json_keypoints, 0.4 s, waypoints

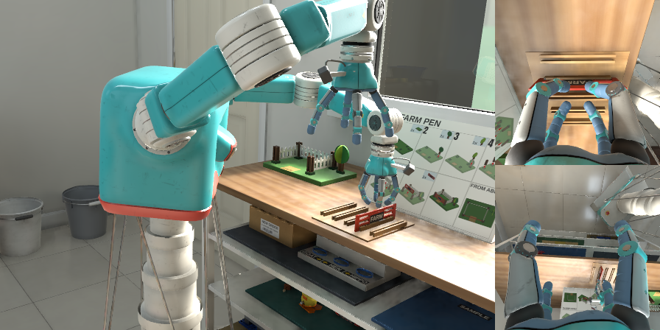R 399 -273 337, 0 0 -100, 0 100 0, 126, tips 0 -73 123, 72 0 123, 0 72 123, -72 0 123. L 548 87 76, 1 -1 -100, -9 -100 0, 34, tips 0 24 123, 24 0 123, 0 -23 123, -24 0 124. Base. Camera 239 -1216 524, -3 96 -27, 100 4 2
{"right": {"points": [399.1, -272.6, 457.2, 398.9, -345.6, 337.2, 398.8, -199.5, 337.2], "thumb": [0.0, -72.6, 123.2], "index": [72.4, 0.0, 123.3], "middle": [0.0, 72.4, 123.3], "ring": [-72.4, 0.0, 123.3]}, "left": {"points": [547.3, 87.4, 196.3, 545.5, 59.9, 76.4, 550.5, 113.6, 76.2], "thumb": [0.0, 23.9, 122.9], "index": [23.6, 0.0, 123.1], "middle": [0.0, -23.5, 123.3], "ring": [-23.6, 0.0, 123.6]}, "base": [0.0, 0.0, 0.000]}

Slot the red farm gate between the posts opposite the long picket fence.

{"right": {"points": [398.9, -272.5, 457.2, 398.9, -345.5, 337.3, 398.7, -199.4, 337.2]}, "left": {"points": [548.9, 85.2, 172.2, 545.5, 63.4, 52.1, 549.3, 108.0, 52.2], "thumb": [0.0, 19.9, 122.9], "index": [19.1, 0.0, 123.1], "middle": [0.0, -18.5, 123.3], "ring": [-18.6, 0.0, 122.6]}}
